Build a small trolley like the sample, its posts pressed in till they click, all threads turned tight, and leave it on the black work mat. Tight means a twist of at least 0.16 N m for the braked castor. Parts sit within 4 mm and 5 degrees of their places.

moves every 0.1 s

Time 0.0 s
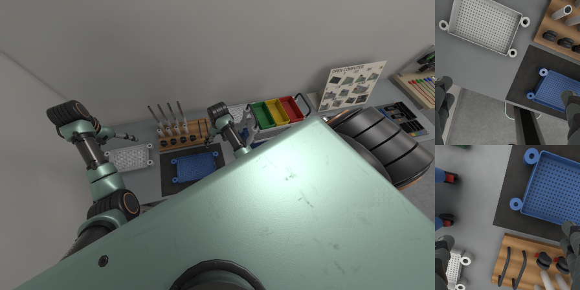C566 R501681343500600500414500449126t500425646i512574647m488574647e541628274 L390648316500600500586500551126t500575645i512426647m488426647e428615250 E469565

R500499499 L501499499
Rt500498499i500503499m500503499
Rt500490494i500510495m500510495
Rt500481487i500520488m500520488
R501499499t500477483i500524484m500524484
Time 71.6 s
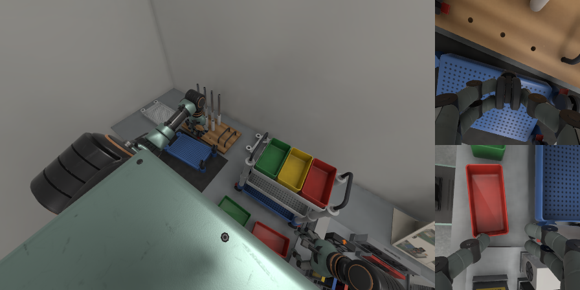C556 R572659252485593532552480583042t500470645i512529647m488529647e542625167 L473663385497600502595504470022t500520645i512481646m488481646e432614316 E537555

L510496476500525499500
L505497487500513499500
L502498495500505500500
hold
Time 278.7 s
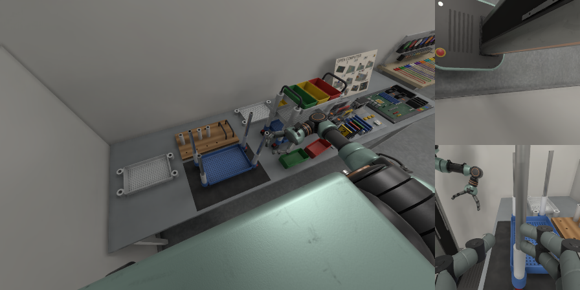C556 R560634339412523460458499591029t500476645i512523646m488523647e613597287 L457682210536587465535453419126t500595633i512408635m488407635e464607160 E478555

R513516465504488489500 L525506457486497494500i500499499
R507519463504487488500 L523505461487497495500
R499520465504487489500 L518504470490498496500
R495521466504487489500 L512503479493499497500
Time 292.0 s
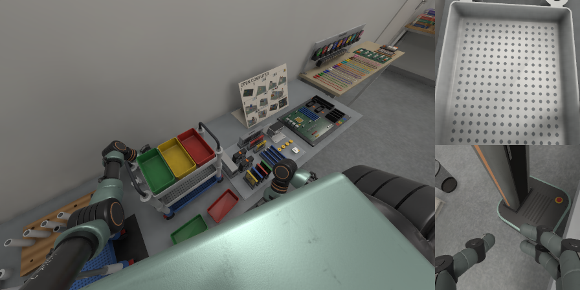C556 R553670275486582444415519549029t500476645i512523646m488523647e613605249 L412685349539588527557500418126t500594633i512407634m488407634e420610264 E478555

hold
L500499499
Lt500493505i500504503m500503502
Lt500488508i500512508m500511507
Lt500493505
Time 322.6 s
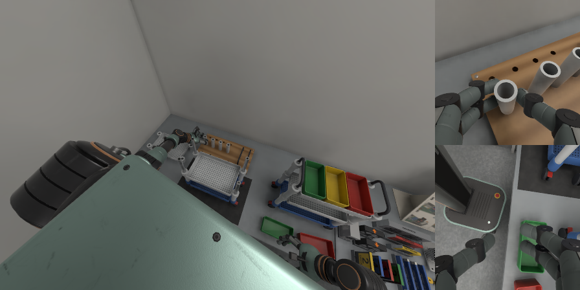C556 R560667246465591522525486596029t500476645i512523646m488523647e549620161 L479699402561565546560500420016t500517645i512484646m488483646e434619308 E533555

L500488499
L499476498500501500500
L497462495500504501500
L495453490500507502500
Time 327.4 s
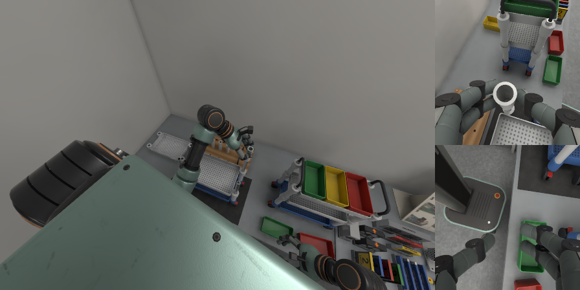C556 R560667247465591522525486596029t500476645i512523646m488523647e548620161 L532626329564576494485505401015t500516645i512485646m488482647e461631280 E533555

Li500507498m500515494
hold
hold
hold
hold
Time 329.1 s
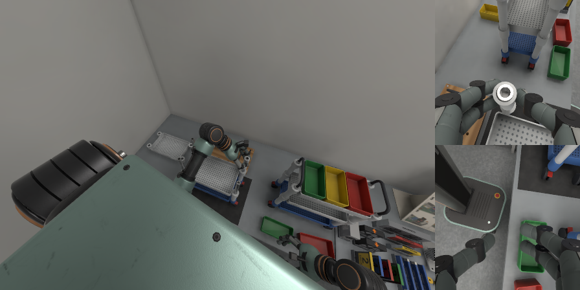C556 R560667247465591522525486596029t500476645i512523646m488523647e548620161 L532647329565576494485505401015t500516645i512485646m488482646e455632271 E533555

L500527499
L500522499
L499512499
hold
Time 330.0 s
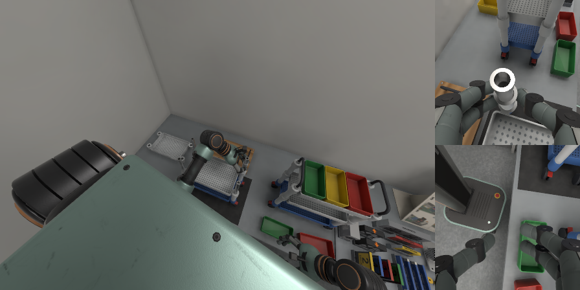C556 R560667247465591522525486596029t500476645i512523646m488523647e548620161 L532654329564576494485505401017t500517645i512485646m488482647e453632268 E533555

Lt500502500i500497500m500497500
Lt500503500i500496500m500496500
Lt500508500i500490500m500492500
Lt500508500m500494500
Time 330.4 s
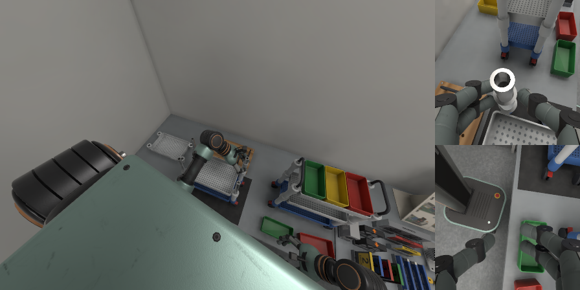C556 R560667247465591522525486596029t500476645i512523646m488523647e548620161 L532654329564576494485505401029t500523645i512478646m488476647e453632268 E533555

Lt500507500
hold
hold
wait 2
L494497500
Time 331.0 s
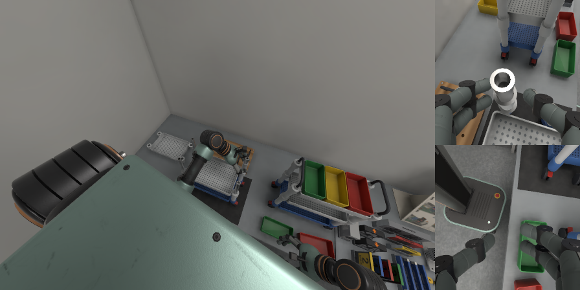C556 R560667247465591522525486596029t500476645i512523646m488523647e548620161 L532654329565576494485505401038t500528645i512473646m488473647e453632268 E533555

L485493501
L476488506501499500500
L472483515501497500500
L479482527502495501500
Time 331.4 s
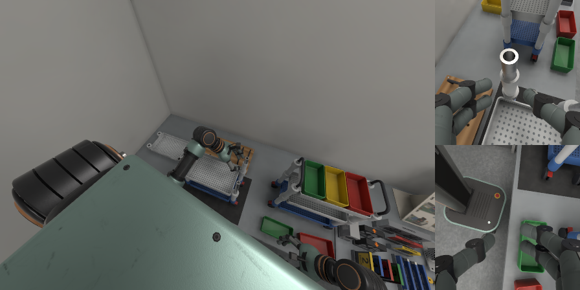C556 R560667247464591522525486596029t500476645i512523646m488523647e548620161 L524650332564576496487506401038t500528645i512473646m488473647e441631274 E533555

L493484540502494501500
L510485543501493498500
L523485535498494493500
L527486519496495490500
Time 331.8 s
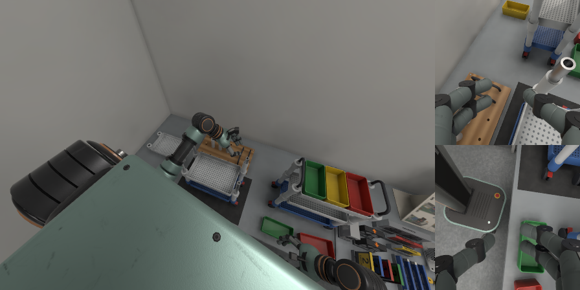C556 R560667246465591522525486596029t500476645i512523646m488523647e549620161 L526644347567574502496507400038t500528645i512473646m488473647e441629288 E533555

L524486506496497490500
L515489498497498493500
L506495497498499496500
hold
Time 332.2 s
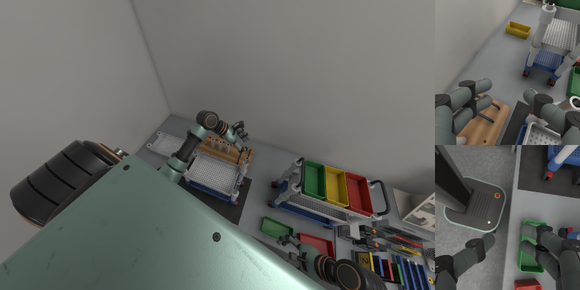C556 R560667246465591522525486596029t500476645i512523646m488523647e548620161 L533640349574567501499502400038t500528645i512473646m488473647e446629289 E533555

hold
hold
B501504503
B503515511
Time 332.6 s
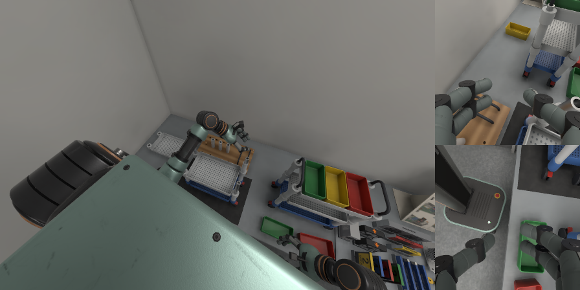C556 R560667247464591522525486596029t500476645i512523646m488523647e548620161 L534640349574567501499502400038t500528645i512473646m488473647e445629289 E533555

B506531522
B509546532
B510555538
B510557539
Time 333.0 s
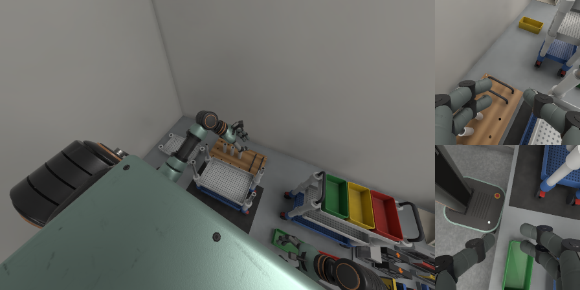C556 R559667247464591522525486596029t500476645i512523646m488523647e546620163 L533640350574567501500502400038t500528645i512473646m488473647e444629290 E533555

B509552536
B508540529
B505524518
hold
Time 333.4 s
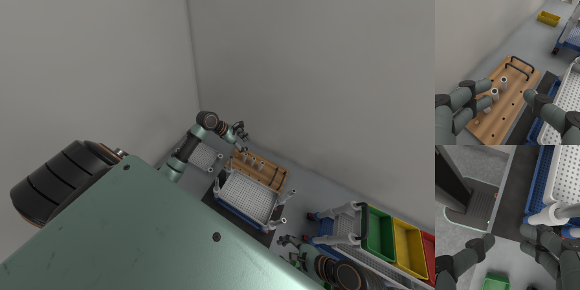C556 R561666245465591522525487596029t500476645i512523646m488523647e551620159 L535640348575566500499501400038t500528645i512473646m488473647e447629287 E533555

hold
hold
hold
hold
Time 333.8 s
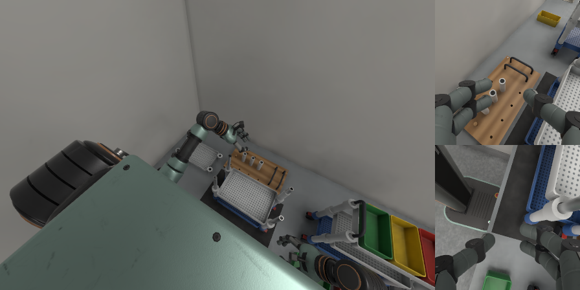C556 R559667247464591522525486596029t500476645i512523646m488523647e547620162 L533640349574567501499502400038t500528645i512473646m488473647e444629290 E533555

hold
hold
hold
L501498497
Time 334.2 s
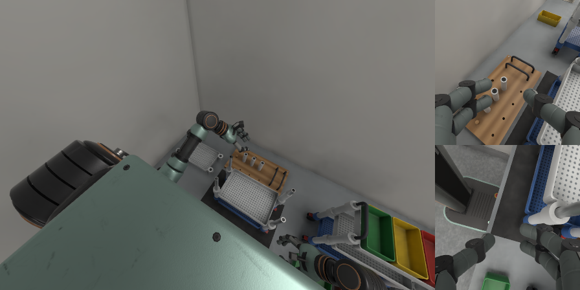C556 R560667246465591522525486596029t500476645i512523646m488523647e549620161 L534640349574567501499502400038t500528645i512473646m488473647e446629289 E533555

hold
L500500499
L500507505500499499500
L503516511499498499500
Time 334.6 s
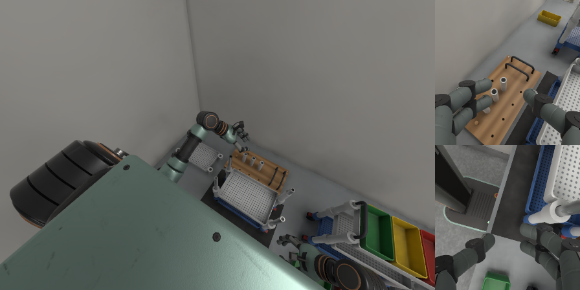C556 R560667247465591522525486596029t500476645i512523646m488523647e548620161 L534641350575566501500502400038t500528645i512473646m488473647e446629289 E533555

L503529516499497499500
L503539520499496498500
L500548521500495498500
L498551520500494499500
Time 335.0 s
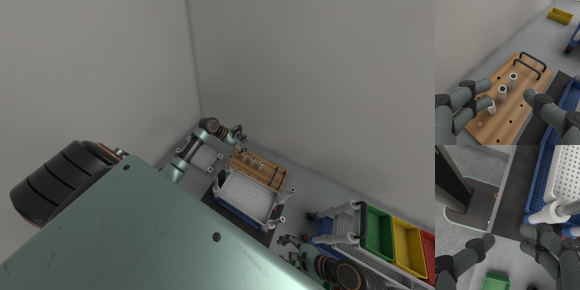C556 R560667246465591522525486596029t500476645i512523646m488523647e548620161 L535656358576565504505500400038t500528645i512473646m488473647e447629290 E533555

L495554517500494500500
L494553515500493500500
L495552511500493500500
L498549507501493500500
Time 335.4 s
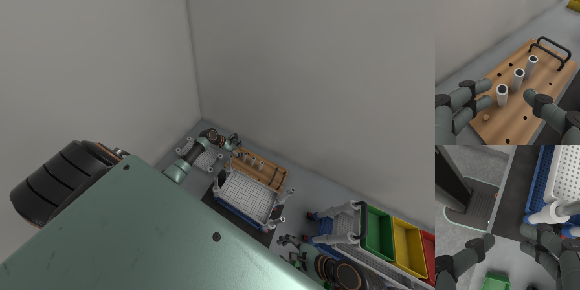C556 R560667246465591522525486596029t500476645i512523646m488523647e549620161 L534679365576565510514499401038t500528645i512473646m488473647e450629291 E533555

L502540503501494500500
L504529501501495500500
L504515500
L501506500500498500500
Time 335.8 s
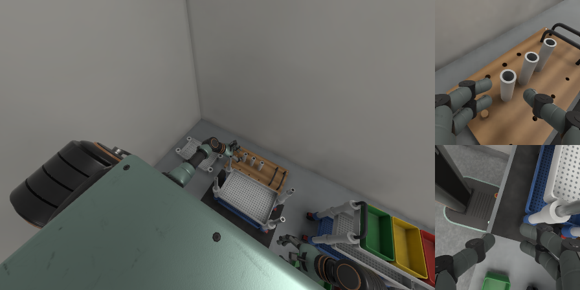C556 R560667246465591522525486596029t500476645i512523646m488523647e548620161 L535692366575564516520500402038t500528645i512473646m488473647e454629291 E533555

hold
L499499499
hold
L504502499
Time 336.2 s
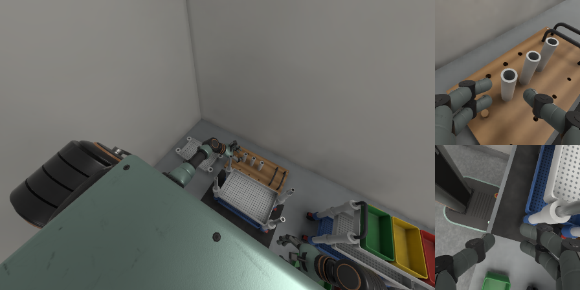C556 R560667246465591522525486596029t500476645i512523646m488523647e548620161 L535692366575564516521500402038t500528645i512473646m488473647e454629291 E533555

L509507500
L512510501
L513510502
L512510502
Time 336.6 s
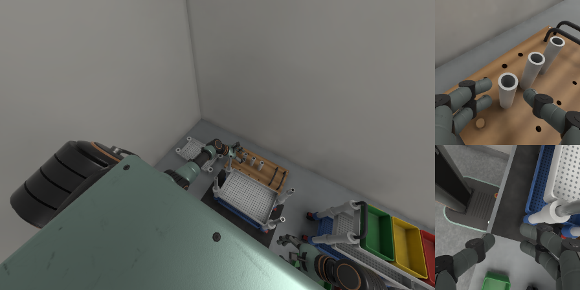C556 R560667246465591522525486596029t500476645i512523646m488523647e548620161 L539696367575564516521500402038t500528645i512473646m488473647e459628293 E533555

L511508501
L507505500
hold
hold
L499499499t500498500i500502500m500503500
